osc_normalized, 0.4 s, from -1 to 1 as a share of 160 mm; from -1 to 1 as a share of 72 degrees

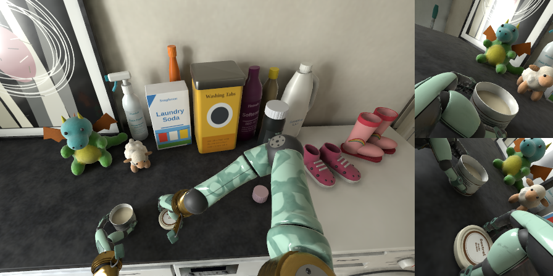R 396 -227 12, 0 0 -100, 100 0 0, 66, tips 13 3 105, 18 82 106, 3 80 105. L 488 -128 21, 32 -88 -34, -94 -34 0, 56, tips 12 -6 104, 18 -74 105, 3 -75 105. Camera 111 -65 601, 50 -56 -67, -75 -67 0

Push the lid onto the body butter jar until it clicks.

[0.138, 0.135, 0.388, 0.000, 0.000, 0.000, -0.25, 0.000, 0.000, 0.000, 0.000, 0.000, 0.000, 0.000, -0.006, 0.002, 0.003, -0.002, -0.001, 0.000, 0.000, 0.000, -0.02, 0.000, 0.000, 0.000, 0.000, 0.000, 0.000, 0.000, 0.000, 0.000]
